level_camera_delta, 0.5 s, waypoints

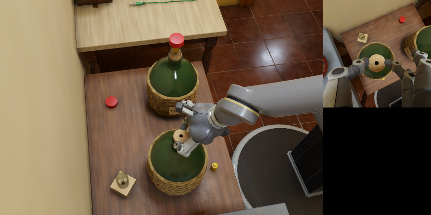R 80 885 425, -43 89 14, 31 0 95, 36, tips 0 -32 175, 30 95 176, 0 27 177, -30 95 176. Base. Camera 1210, 2 86 51, 100 -2 0

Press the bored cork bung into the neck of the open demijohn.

R501521500500500499485t500527490i500501499m500461482r500501499 B500500500
